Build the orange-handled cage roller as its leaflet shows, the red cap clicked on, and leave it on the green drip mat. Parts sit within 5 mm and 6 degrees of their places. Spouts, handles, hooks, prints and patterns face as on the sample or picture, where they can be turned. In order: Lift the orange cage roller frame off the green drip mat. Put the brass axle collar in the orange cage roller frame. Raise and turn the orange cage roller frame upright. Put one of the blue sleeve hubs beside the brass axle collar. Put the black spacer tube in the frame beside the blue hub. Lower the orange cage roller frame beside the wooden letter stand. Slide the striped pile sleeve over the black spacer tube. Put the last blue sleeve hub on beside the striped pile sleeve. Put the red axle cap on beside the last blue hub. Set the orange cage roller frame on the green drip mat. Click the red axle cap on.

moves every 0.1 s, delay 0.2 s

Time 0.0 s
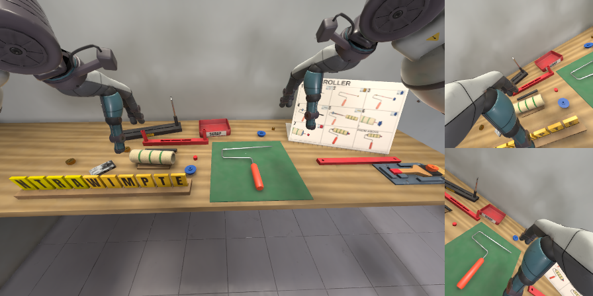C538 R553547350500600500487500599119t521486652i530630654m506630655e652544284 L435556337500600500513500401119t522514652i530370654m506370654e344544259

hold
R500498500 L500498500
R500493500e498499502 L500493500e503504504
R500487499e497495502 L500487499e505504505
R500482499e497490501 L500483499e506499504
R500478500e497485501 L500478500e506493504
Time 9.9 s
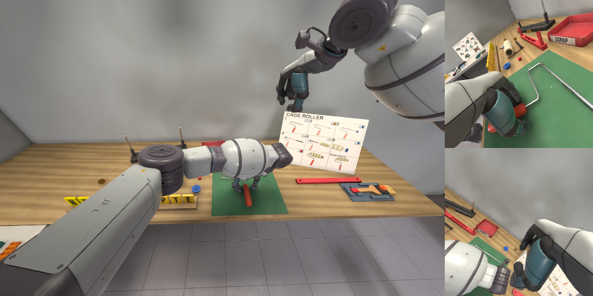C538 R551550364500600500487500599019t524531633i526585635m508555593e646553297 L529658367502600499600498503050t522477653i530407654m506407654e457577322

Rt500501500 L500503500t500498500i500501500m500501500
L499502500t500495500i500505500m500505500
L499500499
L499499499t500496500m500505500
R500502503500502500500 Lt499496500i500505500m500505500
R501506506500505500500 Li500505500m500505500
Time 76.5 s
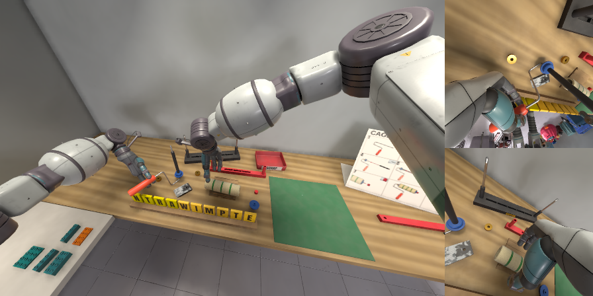C538 R487632366502597475530523593078t521509653i530607654m506607655e576512334 L417632359575506434505400496021t521464653i530423654m506422654e363583281

R501520500e503520504
R501518499500500500500e506524504
R501512500e505520503
R501507499
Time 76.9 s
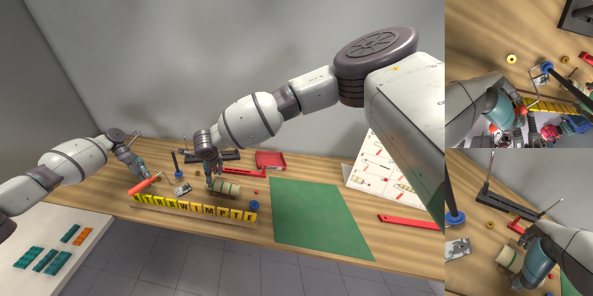C538 R488640367503597478527521594078t521509653i530607654m506607655e577521335 L417633359575506434505400496021t520464653i530423654m506422654e364583281

hold
Lt505469490
hold
hold
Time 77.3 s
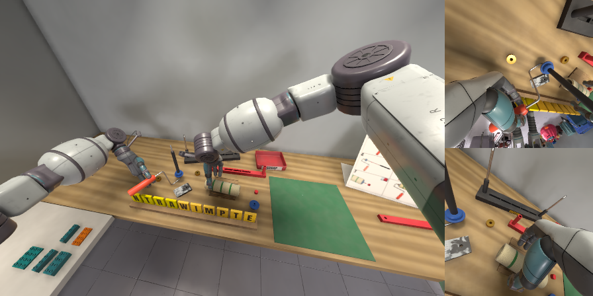C538 R488642366503597478527521594078t521509653i530607654m506607655e578523336 L417633359575506434505400496021t521464653i530423654m506422654e363583281

hold
hold
hold
hold
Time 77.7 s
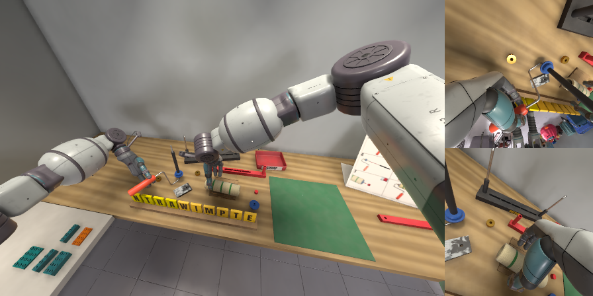C538 R489642366503597478527521594078t521509653i530607654m506607655e578523336 L418633359575506434505400496021t521464653i530423654m506422654e363583281

R500500500
L501499500
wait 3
R501503501
R502508503
R502514503
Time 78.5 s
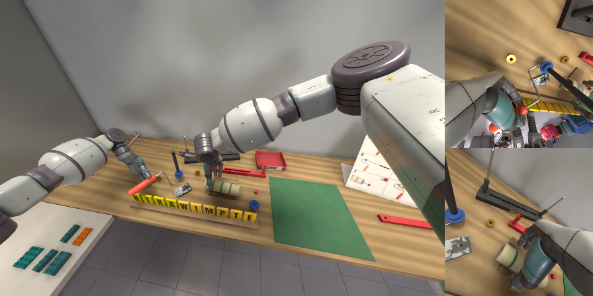C538 R489642367503597478527521594078t521509653i530607654m506607655e578523336 L418633359575506434505400496021t521464653i530423654m506422654e363583281

R502518502
R501519500
R501517500
R500512499
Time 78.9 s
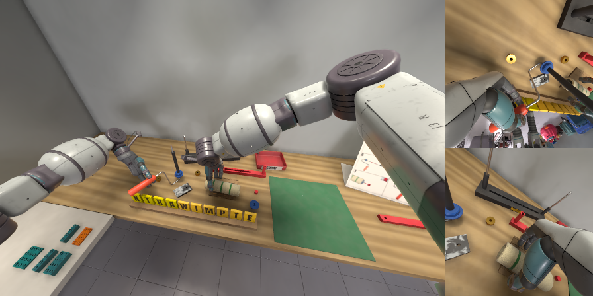C538 R489649367503597477527521594078t521509653i530607654m506607655e577528336 L418633359575506434505400496021t521464653i530423654m506422654e363583281

R500508499
hold
hold
hold
